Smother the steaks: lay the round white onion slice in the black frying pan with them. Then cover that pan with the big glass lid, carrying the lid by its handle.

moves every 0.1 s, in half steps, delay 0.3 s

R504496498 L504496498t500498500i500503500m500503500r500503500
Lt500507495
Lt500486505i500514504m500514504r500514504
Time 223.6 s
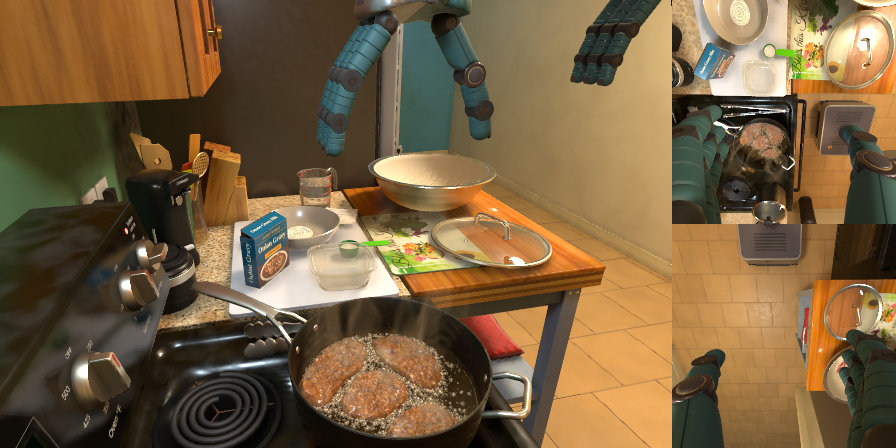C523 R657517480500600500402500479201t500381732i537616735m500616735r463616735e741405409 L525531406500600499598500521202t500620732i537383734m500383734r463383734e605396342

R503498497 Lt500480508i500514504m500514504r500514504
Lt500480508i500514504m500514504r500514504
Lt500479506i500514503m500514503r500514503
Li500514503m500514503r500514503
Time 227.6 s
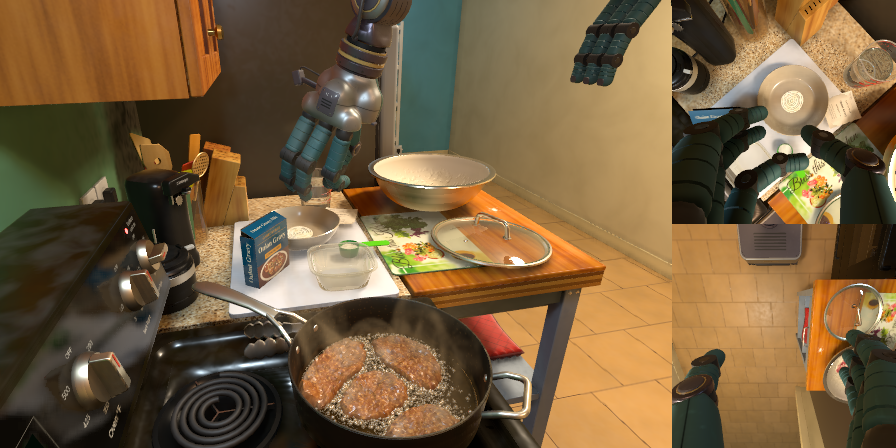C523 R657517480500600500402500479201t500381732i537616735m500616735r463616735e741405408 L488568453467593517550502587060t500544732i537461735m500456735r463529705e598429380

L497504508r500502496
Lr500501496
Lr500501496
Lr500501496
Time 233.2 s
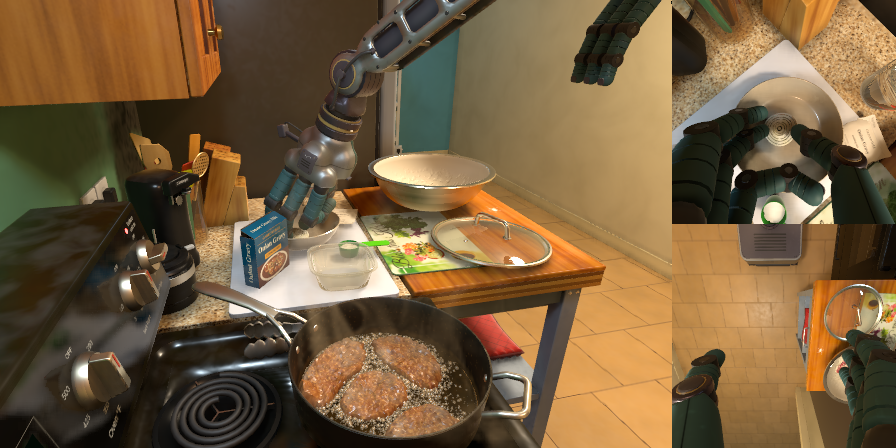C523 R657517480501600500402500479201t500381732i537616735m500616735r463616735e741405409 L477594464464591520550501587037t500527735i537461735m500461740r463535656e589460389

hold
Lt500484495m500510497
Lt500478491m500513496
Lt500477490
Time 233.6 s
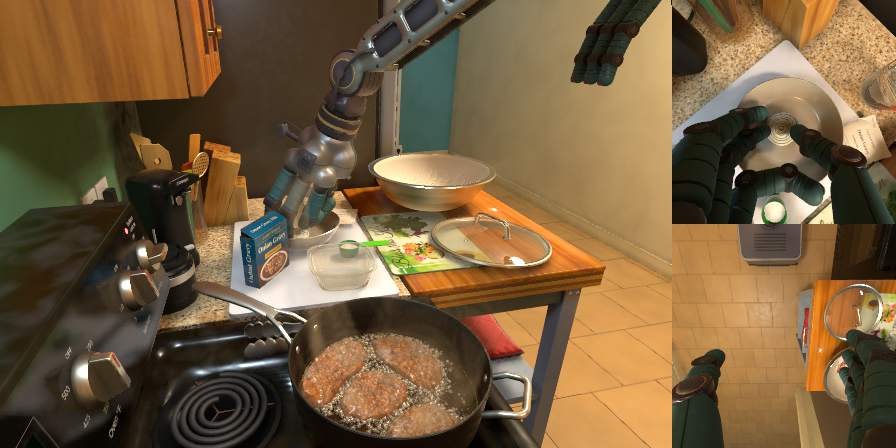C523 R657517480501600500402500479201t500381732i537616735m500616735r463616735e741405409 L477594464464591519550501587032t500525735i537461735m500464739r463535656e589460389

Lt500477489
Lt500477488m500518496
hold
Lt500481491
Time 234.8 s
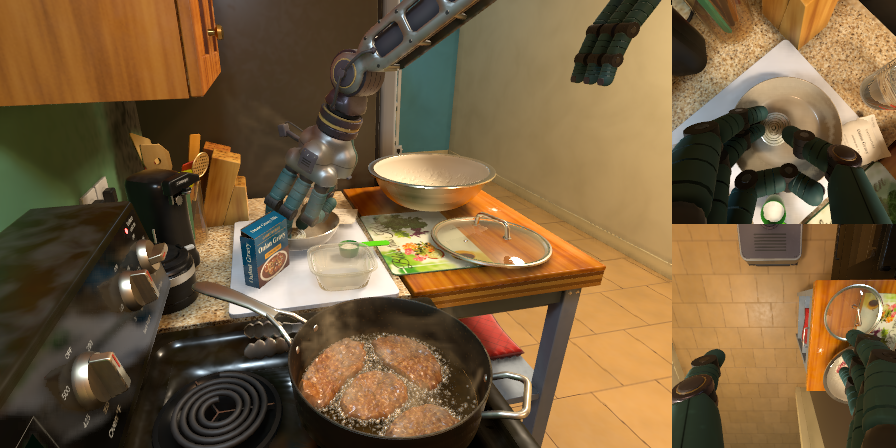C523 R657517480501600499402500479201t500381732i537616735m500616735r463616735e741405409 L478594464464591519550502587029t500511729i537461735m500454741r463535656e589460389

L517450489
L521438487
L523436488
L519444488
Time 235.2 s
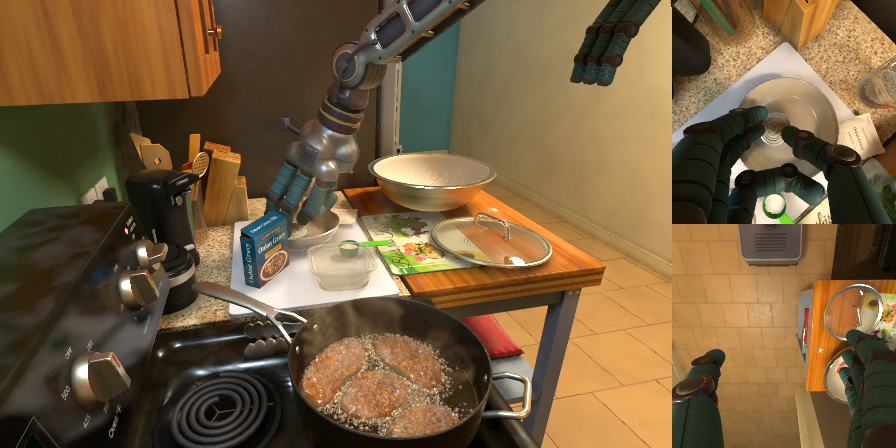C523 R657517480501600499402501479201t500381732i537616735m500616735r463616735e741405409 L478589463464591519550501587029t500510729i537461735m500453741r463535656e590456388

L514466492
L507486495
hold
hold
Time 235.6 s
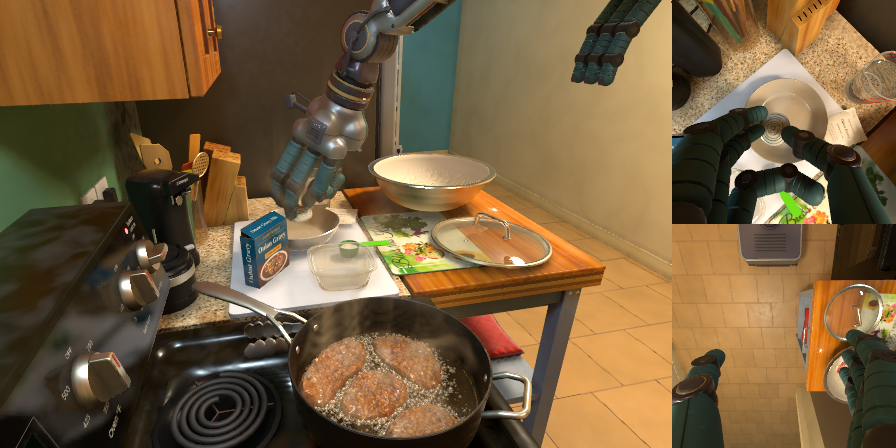C523 R657517480501600499402500479201t500381732i537616735m500616735r463616735e741405409 L482578461463591520550501587029t500510729i537461735m500453741r463535656e594444386

L510476494
L521452487
L531426481
L539416473e522436475
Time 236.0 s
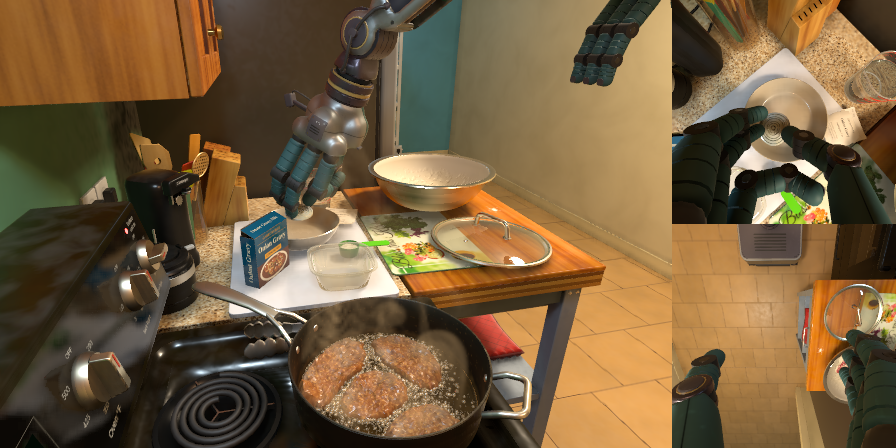C523 R657517480501600499402501479201t500381732i537616735m500616735r463616735e741405409 L482578461464591519550501587029t500510729i537461735m500453741r463535656e594444386

L541418459499498498500
L540428440499496498500
L536448420497492497500
L531466404497490497500
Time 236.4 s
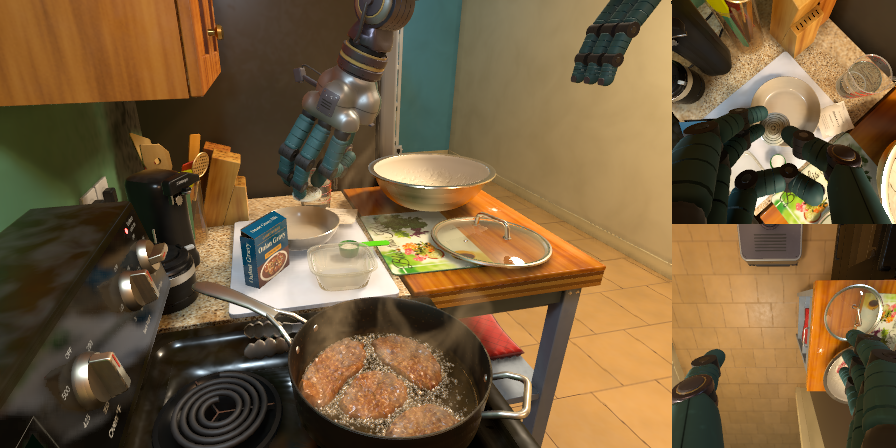C523 R657517480501600499402500479201t500381732i537616735m500616735r463616735e741405409 L489564457463591520550501587029t500510729i537461735m500453741r463535656e599431382

L528484397497490497500
L526492391497490497500
L525496390497488497500
L523496390497488497500
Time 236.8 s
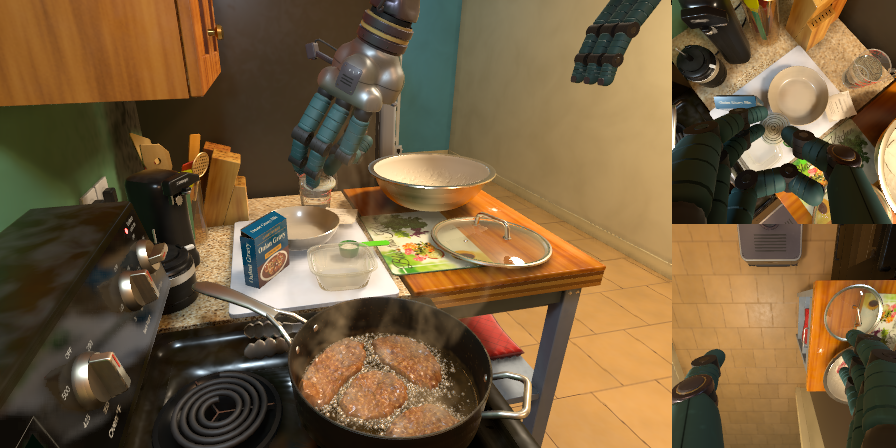C523 R657517480501600499402500479201t500381732i537616735m500616735r463616735e740405409 L495555441462591519545501589029t500510729i537461735m500453741r463535656e605414373

L523498390497488497500
L524498392497488497500
L523498390497488497500
L523498389497488499500
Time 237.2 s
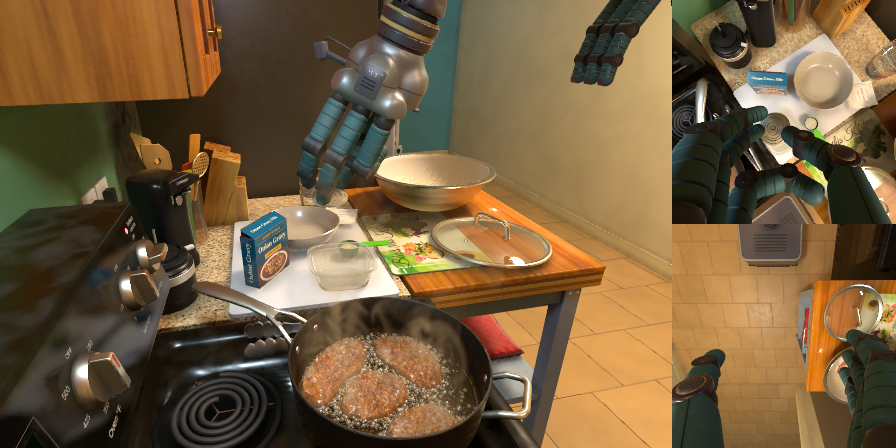C523 R657517480501600499402501479201t500381732i537616735m500616735r463616735e740405409 L500555419461591516538500592029t500510729i537461735m500453741r463535656e609404363

L523500390497490499500
L524504392497492497500
L524510392497492497500
L522516391
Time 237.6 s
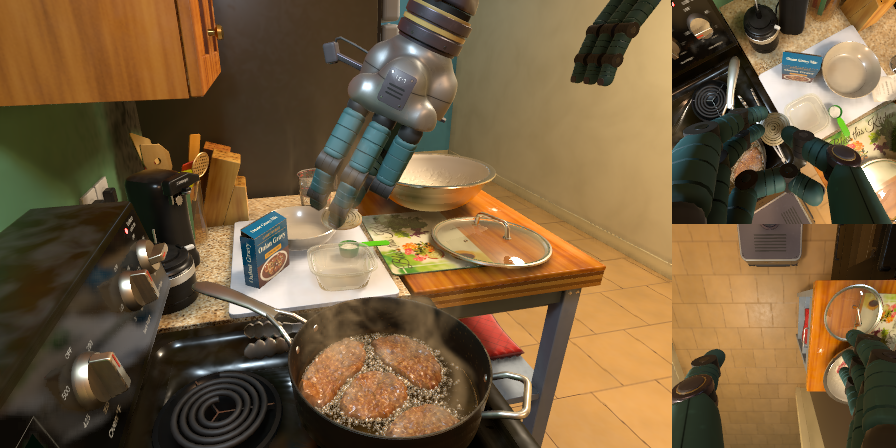C523 R657517480501600499402500479201t500381732i537616735m500616735r463616735e740405409 L505555397460591513531500595029t500510729i537461735m500453741r463535656e612397353

L523522395497496499500
L523524395
L523526399
L520526407
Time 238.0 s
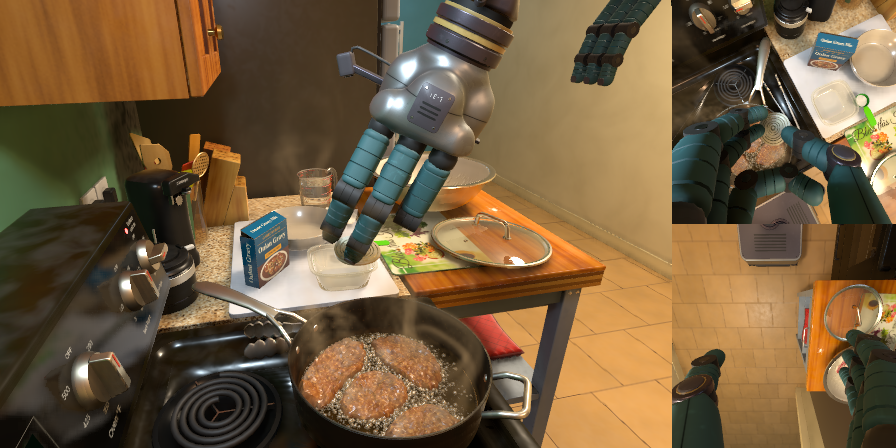C523 R657517480501600499402500479201t500381732i537616735m500616735r463616735e740405409 L509558375460591511527501596029t500510729i537461735m500453741r463535656e612392343

L517520426
L512512447
L510504472
hold
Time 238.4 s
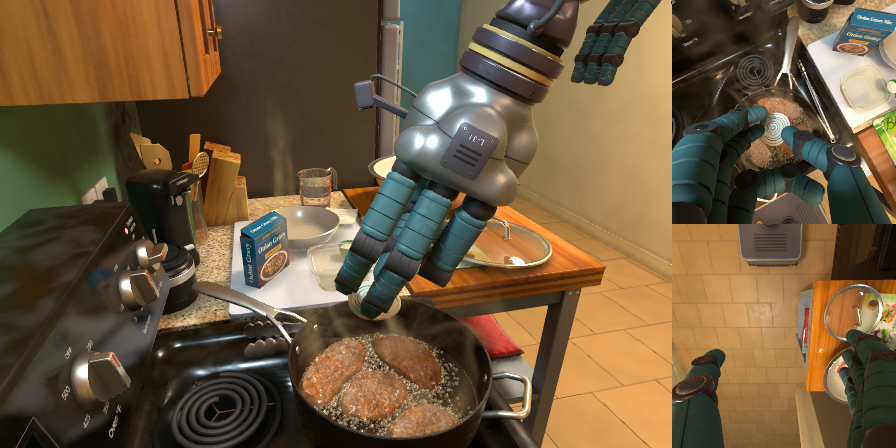C523 R657517480501600499402500479201t500381732i537616735m500616735r463616735e740405409 L514565356460591510527501596029t500510728i537461735m500453741r463535656e608391331

L504496498
hold
L501500497
L502514499
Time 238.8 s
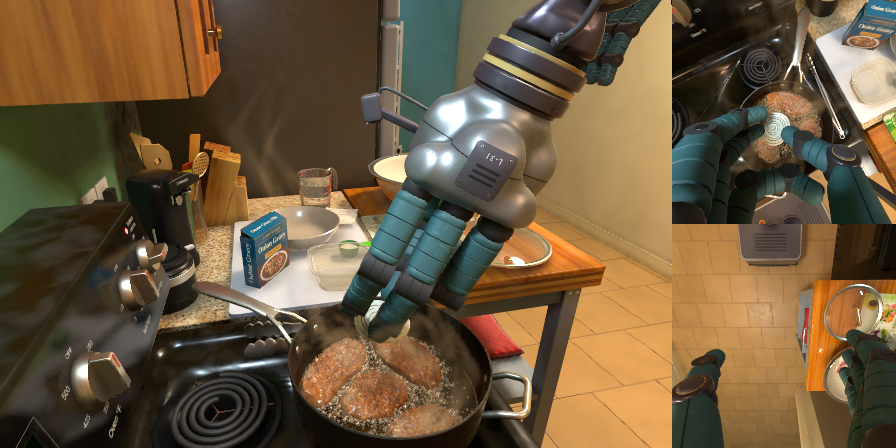C523 R657517480501600499402500479201t500381732i537616735m500616735r463616735e740405409 L515566351460591510527501596029t500510728i537461735m500453741r463535656e607391326

L503534501
L502552504
L500562504
L502562504
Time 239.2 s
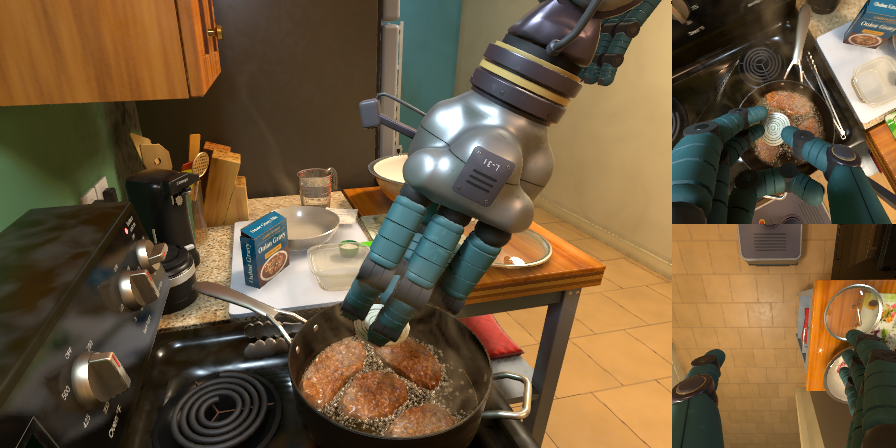C523 R657517480500600500402500479201t500381732i537616735m500616735r463616735e740405409 L515569351461592510526501596029t500510728i537461735m500453741r463535656e605392327

L503552503
L504536500e470532521
L504526500e477526518
L504520500e479524513
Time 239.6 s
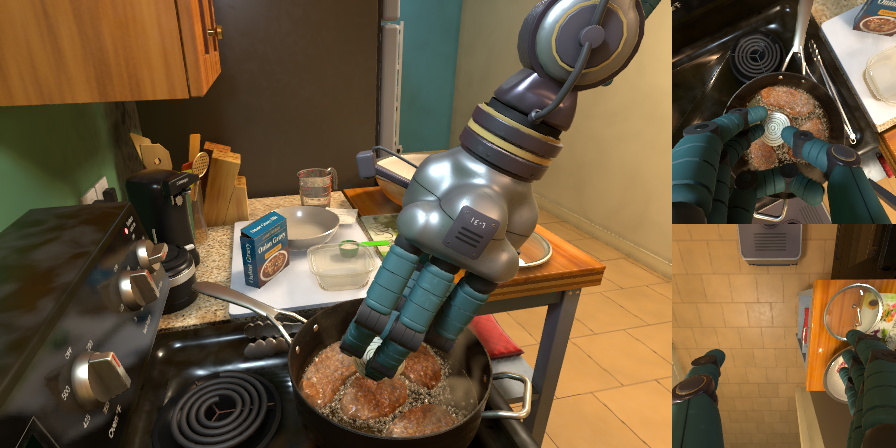C523 R657517480500600500402500479201t500381732i537616735m500616735r463616735e741405409 L514582352461592509526502596029t500510728i537461735m500453741r463535656e596400331

L502520499e480522510
L501518497e482520510
L503516497e484520509
L504506498e490512506
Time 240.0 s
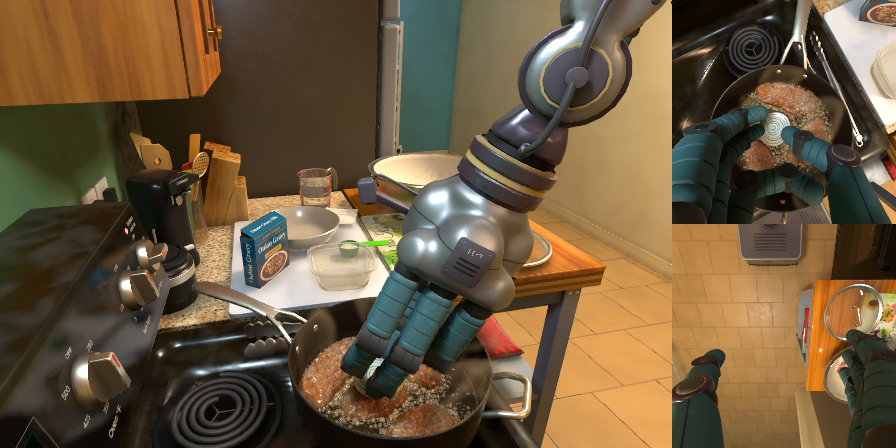C523 R657517480500600500402500479201t500381732i537616735m500616735r463616735e741405409 L515589352461591510527501596029t500510728i537461735m500453741r463535656e592405334

Le493506505
hold
hold
hold
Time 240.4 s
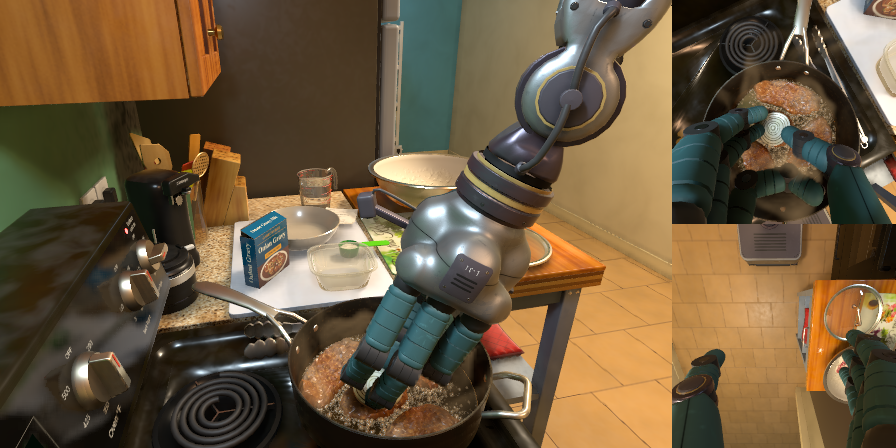C523 R657517480501600500402500479201t500381732i537616735m500616735r463616735e741405409 L515592352461591510527501596029t500510728i537461735m500453741r463535656e589408335

hold
L501496497
hold
hold
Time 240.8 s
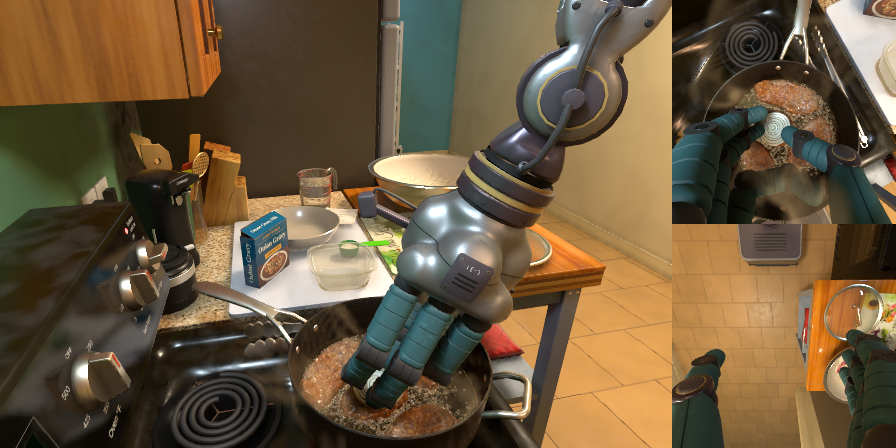C523 R657517480501600499402500479201t500381732i537616735m500616735r463616735e741405409 L515592352461591510527501596029t500510728i537461735m500453741r463535656e589407334

L502496499
hold
hold
Lt500508498m500494498
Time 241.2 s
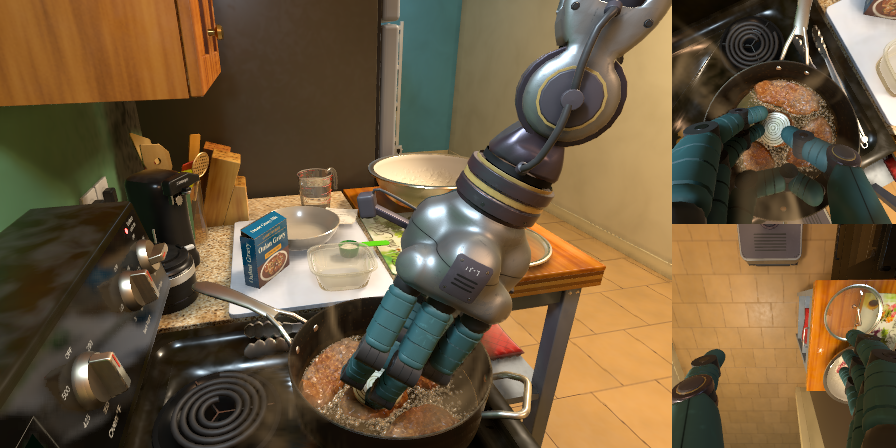C523 R657517480501600499402500479201t500381732i537616735m500616735r463616735e741405409 L515592352461591510527501596029t500510728i537461735m500453741r463535656e589408334

Lt500507498
Lt500508498
Lt500513502m500495498
Lt500517504m500495498
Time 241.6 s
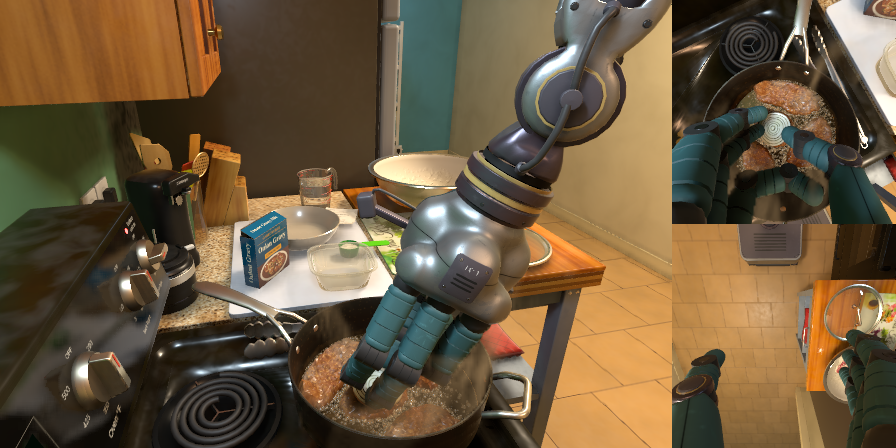C523 R657517480501600499402500479201t500381732i537616735m500616735r463616735e741405409 L515592352461591510527501596032t500512727i537461735m500452740r463535656e589408334

Lt500517505m500498498
Lm500502498
Lm500504498
Lm500504498
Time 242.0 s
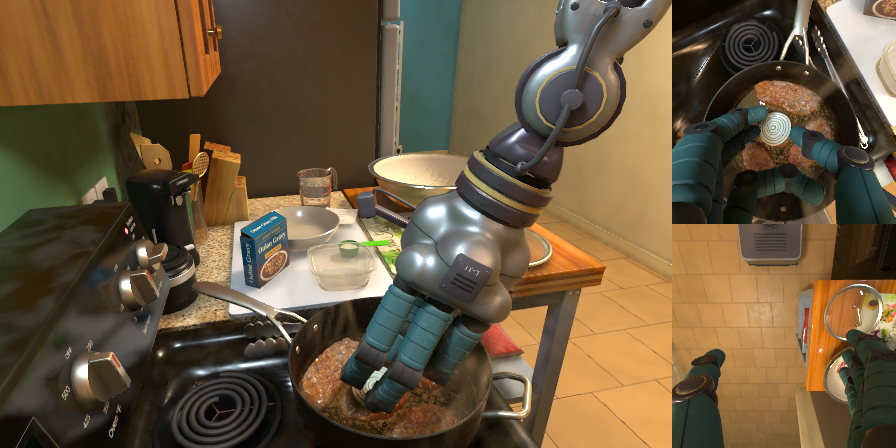C523 R657517480501600500402500479201t500381732i537616735m500616735r463616735e741405409 L515592352461591510527501596055t500528729i537461735m500445738r463535656e589408334

Lm500503498
Lm500502499
hold
hold
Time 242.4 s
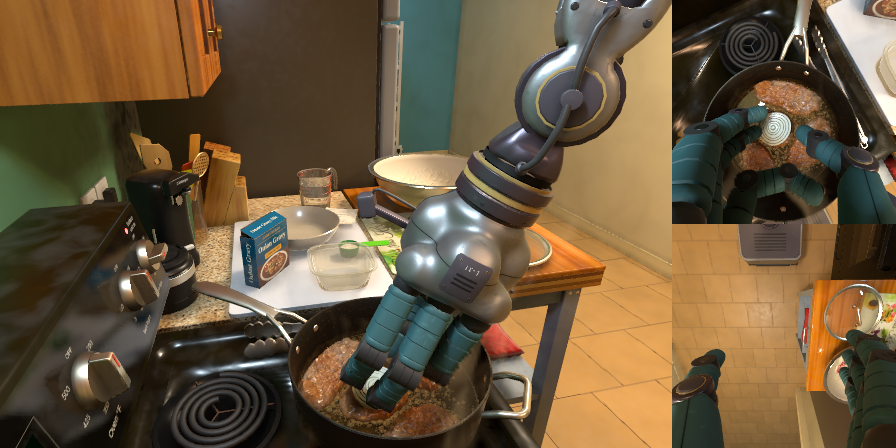C523 R657517480501600499402500479201t500381732i537616735m500616735r463616735e741405409 L515592352461591510527501596058t500535731i537461735m500449735r463535656e589408334

L501492497t500504500i500502500m500506500r500498508
L501474497t500505500m500512500r500442573
L504452498i500501500r500432575
L504424498
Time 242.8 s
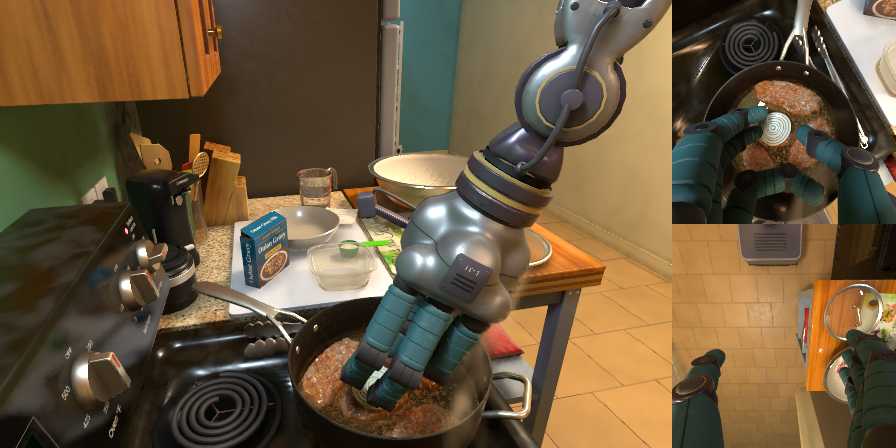C523 R657517480501600499402500479201t500381732i537616735m500616735r463616735e741405409 L515592352461591510527501596057t500536731i537461735m500451735r463535656e589408334

L505408502r500471513
L508402508r500488504
L514408518498504496500
L528422540495510493500
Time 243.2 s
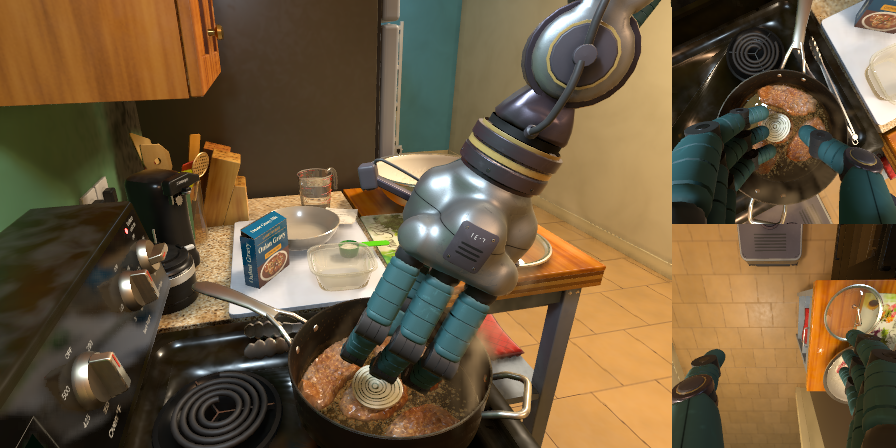C523 R657517480501600499402501479201t500381732i537616735m500616735r463616735e741405409 L515581352460591510527501596050t500540732i537462735m500462735r463470732e594402332

L539438562492516492500e547472515
L552460582492522490500e535484527
L557476589489524489500e521496535
R504496498 L563490593491524489500e510504539
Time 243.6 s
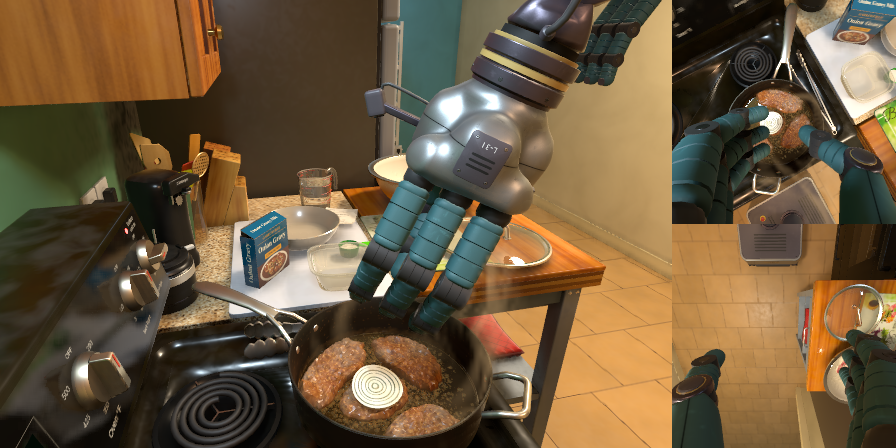C523 R657517480501600499402500479201t500381732i537616735m500616735r463616735e740405409 L519565358464592511531501595050t500540732i537462735m500462735r463462734e607391328

L563492593491524489500
L563490593493526488500
L562490591493526488500
L561490589493524488500
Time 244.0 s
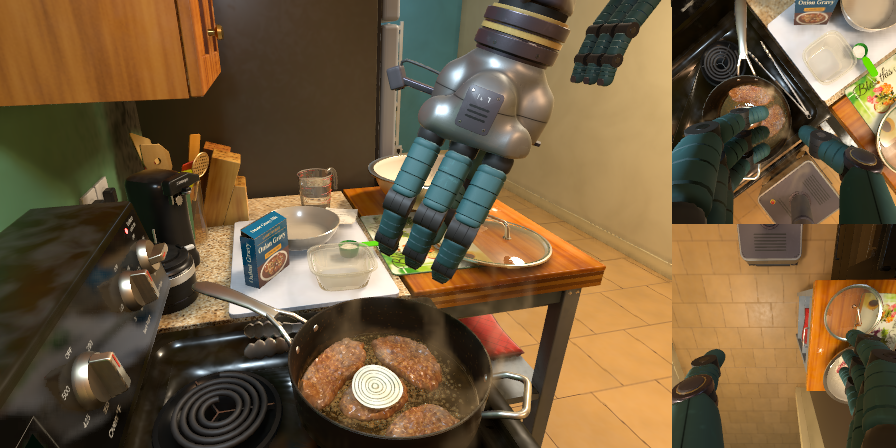C523 R657517480501600499402500479201t500381732i537616735m500616735r463616735e740405409 L529561376472595510546504589050t500540732i537462735m500462734r463462734e614388333

L562490591493524488500
L562490591493526488500
L562490591495526487500
L562492591495524487500
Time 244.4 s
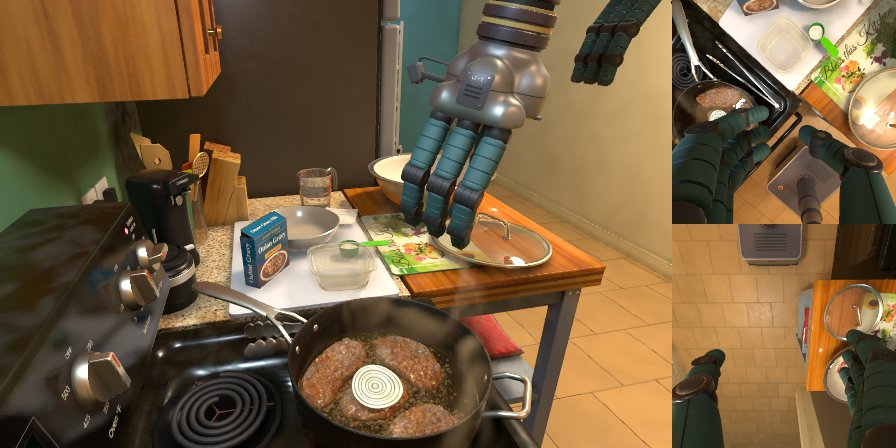C523 R657517480501600500402500479201t500381732i537616735m500616735r463616735e740405409 L542559395482598508561505579050t500540732i537462735m500462734r463462734e615389340

L561492589495524487500
L561494589495522489500
L561498589496520491500
L561506589497516493500
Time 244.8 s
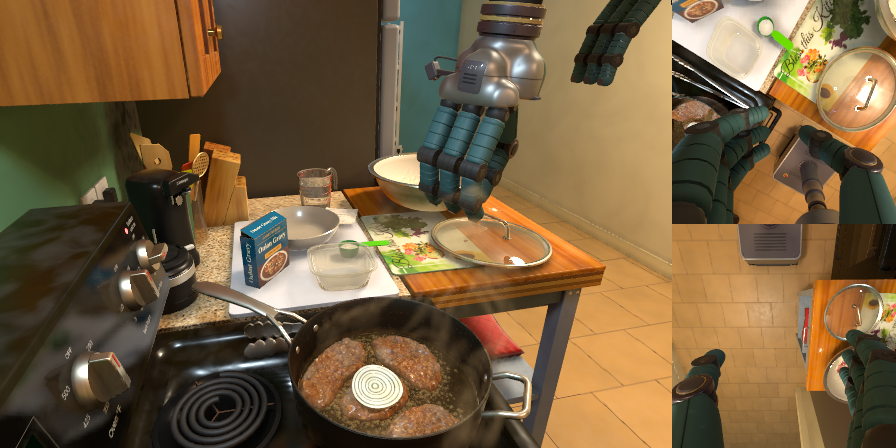C523 R657517480501600500402500479201t500381732i537616735m500616735r463616735e741405409 L554558414491600504575504566050t500540732i537462735m500462734r463462734e616392349

L561512589498512494500
L562518587500508496500
L562522585501506497500
L557526580501504497500
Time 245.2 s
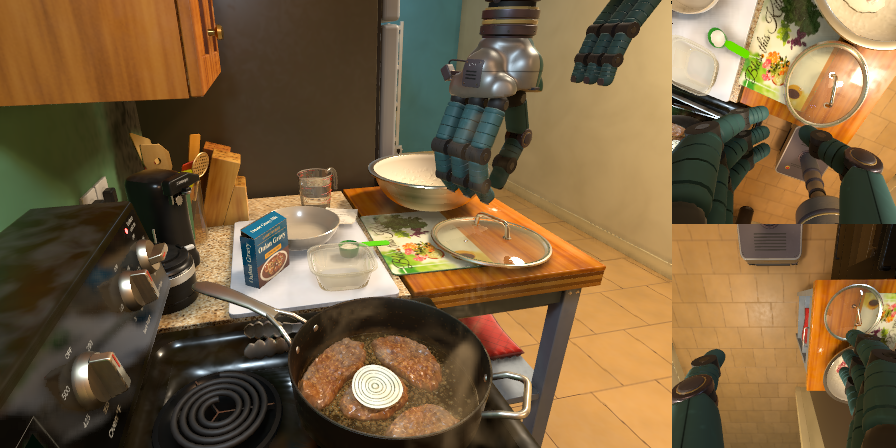C523 R657517480500600500402500479201t500381732i537616735m500616735r463616735e741405409 L566559432498600500583502556050t500540732i537462735m500462734r463462734e617397361

L553526575
L543524560
L534516544
L520506522
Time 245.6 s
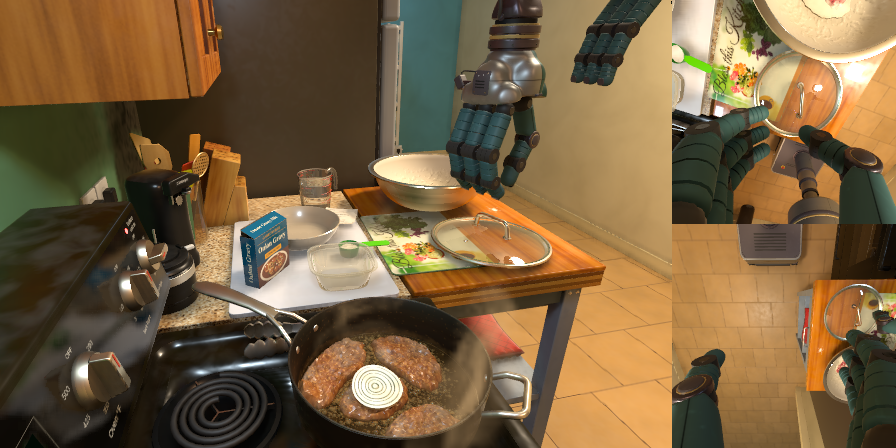C523 R657517480500600500402500479201t500381732i537616735m500616735r463616735e741405409 L578565450500600498585501553050t500540732i537462735m500462734r463462734e620404374

L507498506
hold
hold
hold
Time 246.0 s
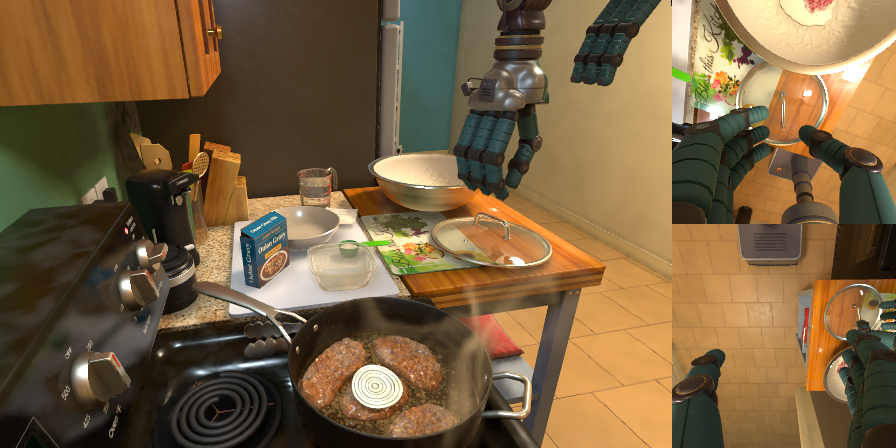C523 R657517480501600500402500479201t500381732i537616735m500616735r463616735e741405409 L583569459500600499585501553050t500540732i537462735m500462734r463462734e623409382

hold
hold
hold
hold
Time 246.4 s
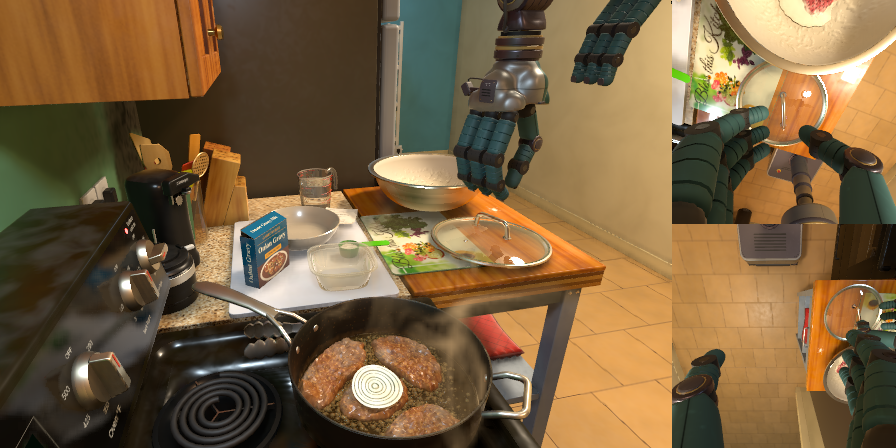C523 R657517480501600500402500479201t500381732i537616735m500616735r463616735e741405409 L583569458500600500585500553050t500540732i537462735m500462734r463462734e623409382

L500512500t500498500i500503500m500503500r500503500e489518511
L499532503t500492500i500508500m500508500r500508500
L499550503t500500501i500501500m500501500r500501500
L498552505t500494499i500503499m500503499r500503499
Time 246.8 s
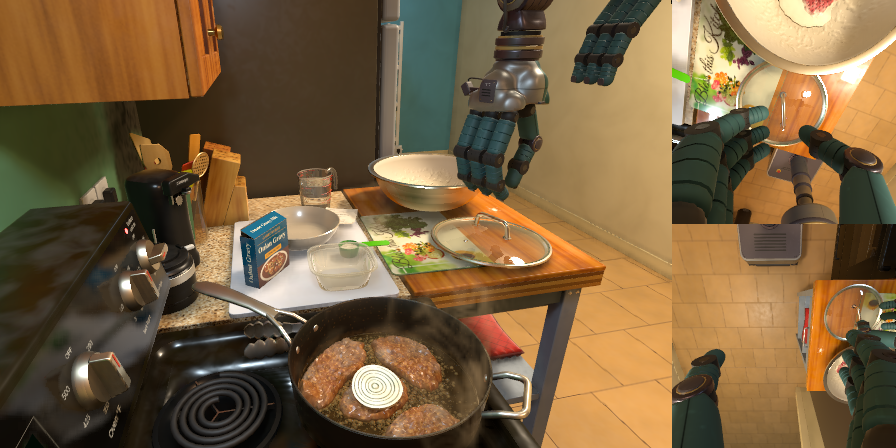C523 R657517480501600499402500479201t500381732i537616735m500616735r463616735e741405409 L583569459500600500585500553050t500540732i537462735m500463734r463462734e623409381

L499544503t500498500i500502500m500502500r500502500
L500534500t500495500i500505500m500504500r500504500
L502526499t500496500m500504500r500504500
L504526498t500496500i500504500m500504500r500504500
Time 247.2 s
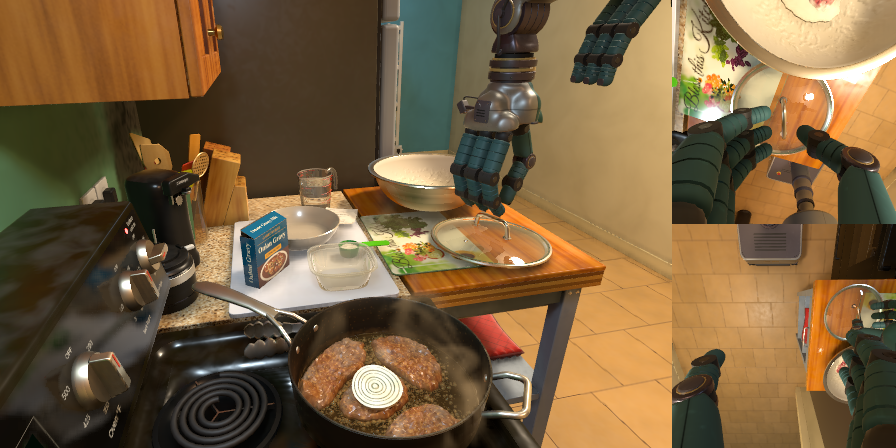C523 R657517480501600500402500479201t500381732i537616735m500616735r463616735e740405409 L582579460500600499585500553040t500535732i537467734m500467734r463467734e620415386

L502522499t500494498i500503499m500503499
L502518499t500487496i500507498m500506498r500506498
L501508497t500499500i500501500m500500501r500501500
Lt500496499i500502500m500502500r500503499
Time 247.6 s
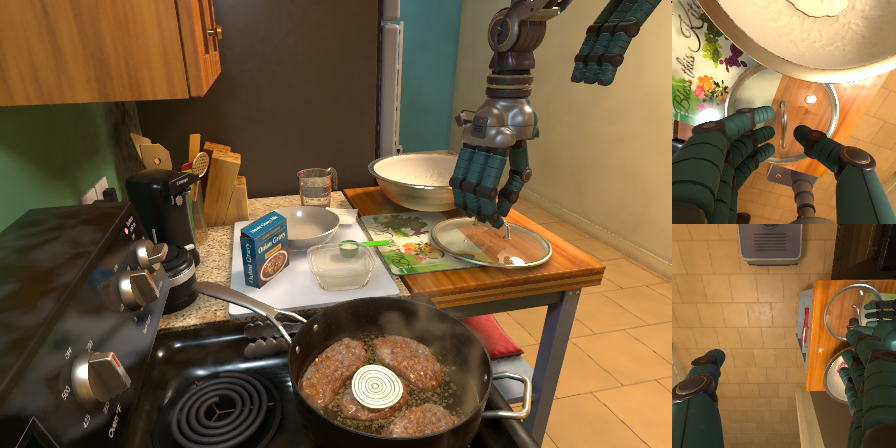C523 R657517480501600500402500479201t500381732i537616735m500616735r463616735e741405409 L582586460500600499585500553031t500531731i537472734m500472734r463472734e619419389

Lt500506502i500498501m500498501r500498501
Li500498501r500499501
hold
Lt500502501
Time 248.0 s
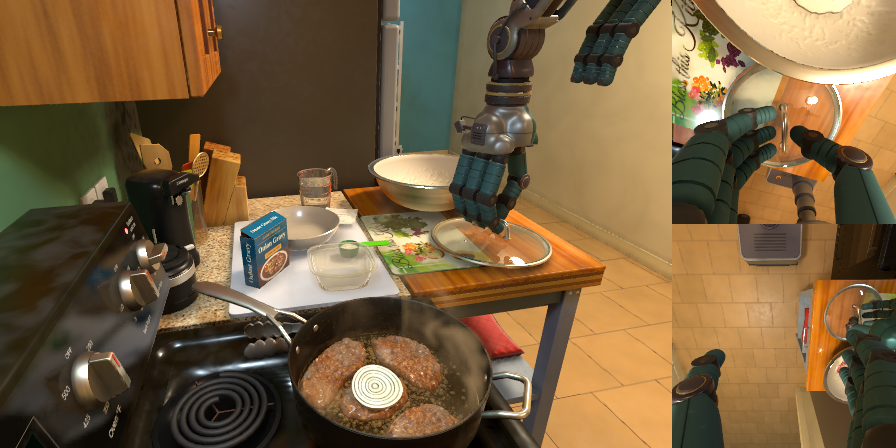C523 R657517480501600499402500479201t500381732i537616735m500616735r463616735e741405409 L582588460500600500585500553022t500525730i537475734m500474734r463475733e619420390

hold
Lt500499500i500502500m500502500r500502500
Lt500496500i500505500m500504500r500505500
hold
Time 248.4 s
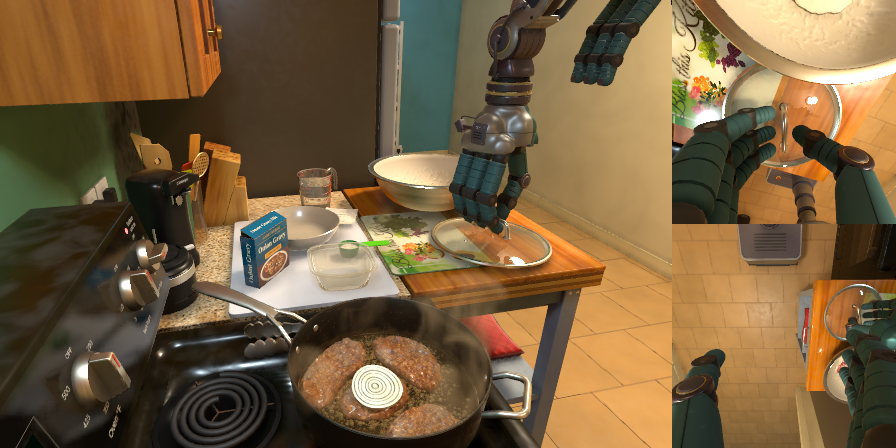C523 R657517480501600499402500479201t500381732i537616735m500616735r463616735e740405409 L582588460500600500585500553028t500529731i537473734m500473734r463473734e619420390

Lt500496500i500505500m500504500r500505500
Lt500496500i500505500m500504500r500505500
Lt500496500i500505500m500504500r500505500
Lt500496500i500505500m500504500r500505500
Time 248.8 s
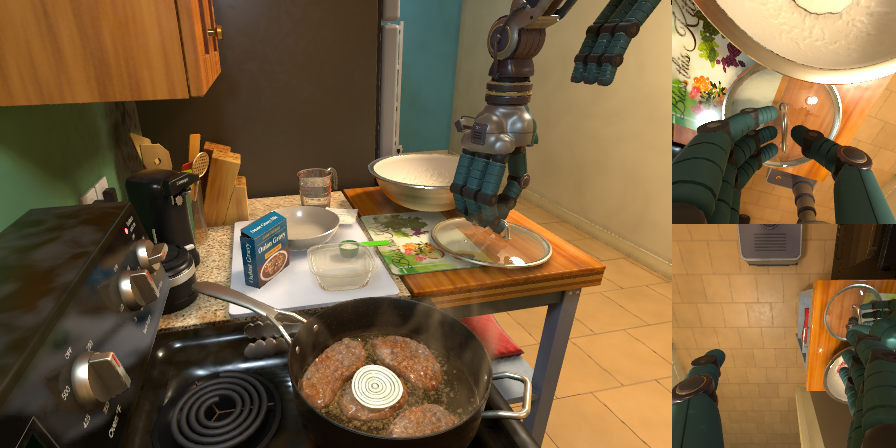C523 R657517480501600499402500479201t500381732i537616735m500616735r463616735e740405409 L582588460500600500585500553021t500526731i537478734m500477734r463478734e619420390

Lt500496500i500505500m500504500r500505500
Lt500496500i500505500m500504500r500505500
Lt500500501i500501500m500504501r500500499
Lt500501500i500500499m500504500r500499499
